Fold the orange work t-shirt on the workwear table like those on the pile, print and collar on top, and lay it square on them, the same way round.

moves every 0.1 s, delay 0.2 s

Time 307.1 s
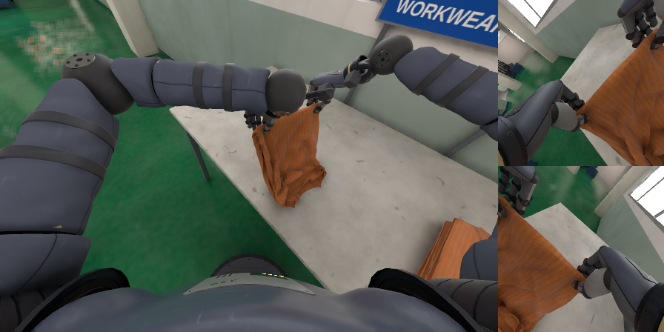C555 R556588371494600507433491574005t516532624i521553626m503551626r487548622l472549609e623548288 L513588347497600509523510403005t516467625i520446627m504449627r487452622l472451610e439540319 E500555

R500500500
hold
hold
R500497500 L499497499
R500492500e500493500 L499492499e499491500
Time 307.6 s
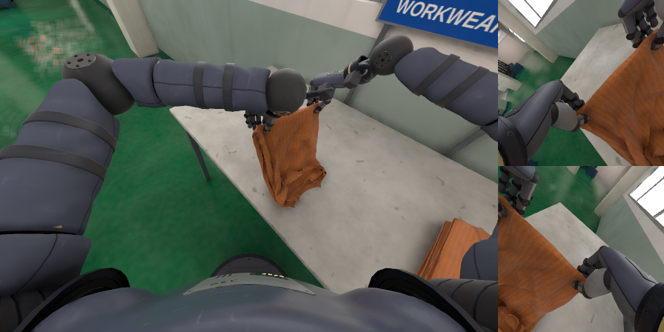C555 R556588371494600507433491574005t516532624i521553626m503551626r487548622l472549609e623549287 L513588347497600509523510403005t516467625i520446627m504449627r487452622l472451610e439541319 E500555

R500485500e500486500 L499485500e499484500
R500480499e500480500 L499480500i500515494e499479500
R500476499e500477500 L499476499e499477500
R500472500e500475500 L500472499e499474499
R500475500e499479500 L500475499i497514495e499477500
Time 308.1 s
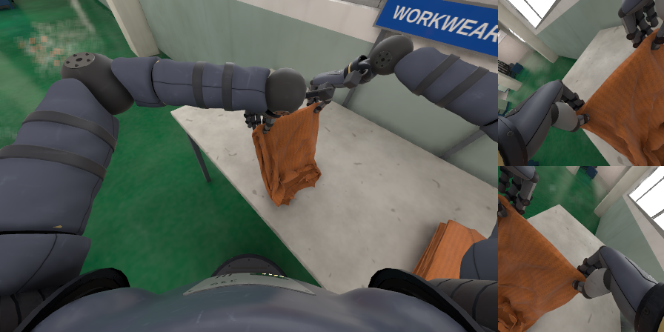C555 R556588371494600507433491574005t516532624i521553626m503551626r487548622l472549609e623549287 L513588347497600509523509403005t516467625i521446627m504449627r487452622l472451610e439541319 E500555

R500478500e500480500 L500478500e499480500
R500479500e500479500 L500479500e499480500
R500480500e500480500 L500481500e499481500
R500481500e500482500 L499482499e499482500
R500482500e500482500 L499482499e499482500
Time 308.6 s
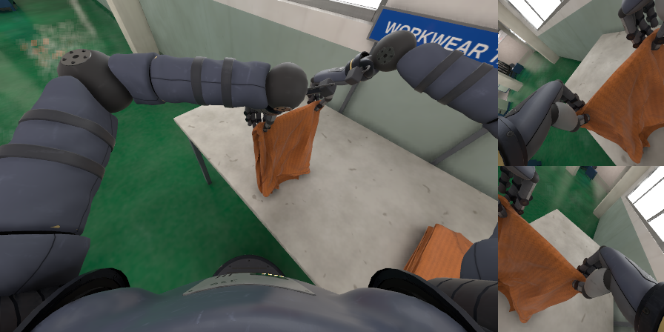C555 R556586371494600507433491574005t516532624i521553626m503551626r487548622l472549609e623548287 L513586347497600509523509403004t516467625i521446627m504449627r487453622l472451610e439539319 E500555

R500482500e500482500 L500482499e499482500
R500482500e500482500 L500482500e499482500
R500482500e500482500 L500482500e499482500
R500481500e500482500 L499481500e499482500
R500481499e500482500 L499481499e499482500
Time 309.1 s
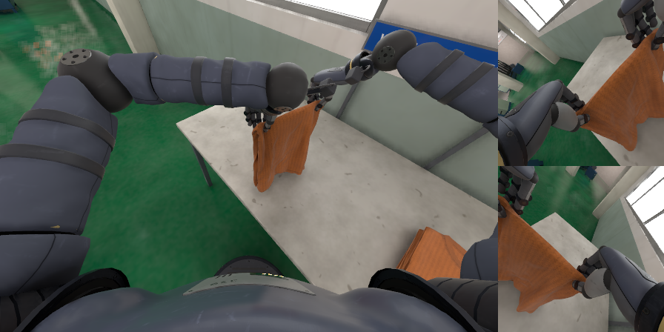C555 R555586371494600507433491574005t516532624i521553626m503551626r487548622l472549609e623548287 L513586347497600509523509403004t516467625i520446627m504449627r487453622l472451610e439539319 E500555

R500482499e500482500 L499482499e499482500
R501483500e500482500 L500483499e499482500
R501483500e500483500 L500483500e499482500
R500482500e500482500 L500482500e499482500
R500482500e500482500 L500483499e499483500
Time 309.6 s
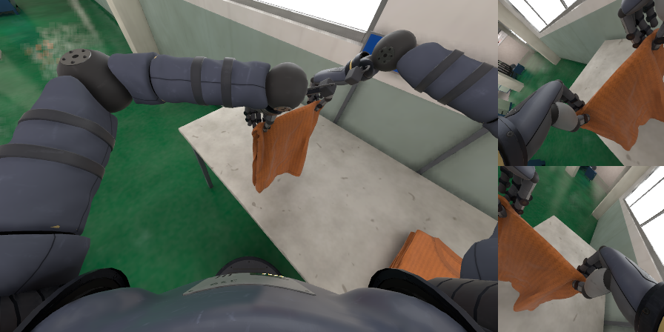C555 R556586371494600507433491573005t516532624i521553626m503551626r487548622l472549609e623548287 L513586347497600509523510403004t516467625i520446627m504449627r487453622l472451610e439539319 E500555

R500486500e500484500 L499486499e499485500
R500492499e500489500 L499492499e499489501
hold
hold
L500500500
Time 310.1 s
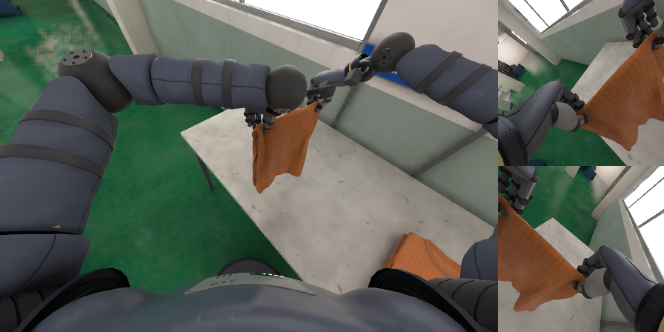C555 R556588371494600507433491573005t516532624i521553626m503551626r487548622l472549609e623549287 L513588347497600509523510403004t516467625i520446627m504449627r487453622l472451610e439540319 E500555

hold
R500498500
hold
hold
hold
hold
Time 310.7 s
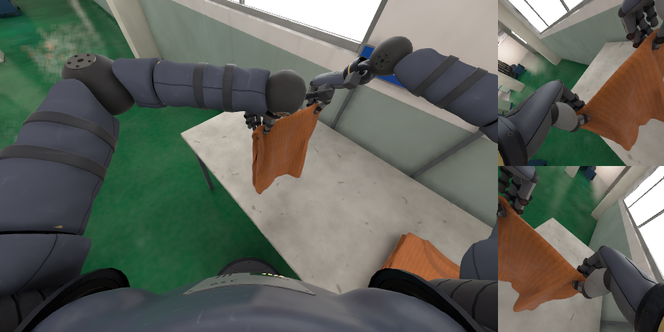C555 R556589371494600507433491574005t516532624i521553626m503551626r487548622l472549609e623549287 L513589347497600509523510403004t516467625i520446627m504449627r487453622l472451610e439541319 E500555

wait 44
R500498500 L500498499
R500492500e500492500 L500492499e499493500
R500485500e500484500 L499485500e499485500
R500481499e500481500 L499481500e499481500
R500485499e500485500 L499484499e499484500
R500491499e500492500 Le499492500
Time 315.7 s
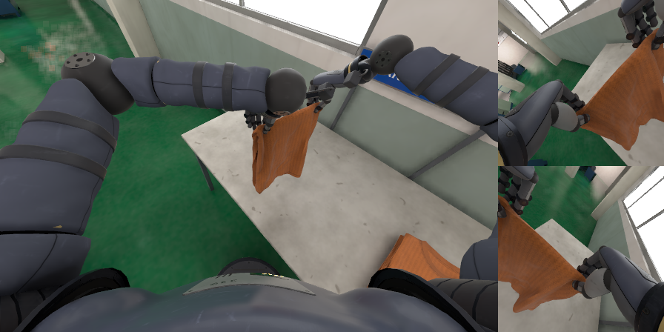C555 R556588371494600507433491574005t516532624i521553626m503551626r487548622l472549609e623550287 L513588347497600509523510403004t516467625i520446627m504449627r487453622l472451610e439542319 E500555

Re500498500 L500498499
L500500500
hold
R500499500
hold
